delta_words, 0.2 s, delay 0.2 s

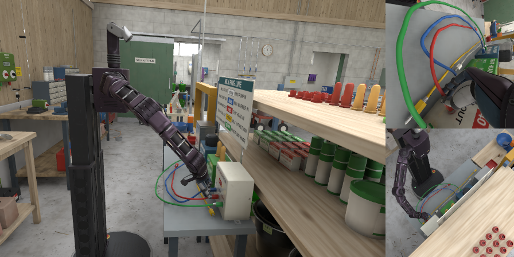R 97 521 897, 54 83 -12, -18 26 95, 5, tips 14 27 105, 21 45 106, 5 45 105, -9 34 53, -18 33 48. Base. Camera 1431, 1 24 97, 100 -6 0

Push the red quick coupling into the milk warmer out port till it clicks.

R right 24 up 2 away 3 tipright 1 close 5t501517494i497490496m499493497r500501499l500501499 B500500500
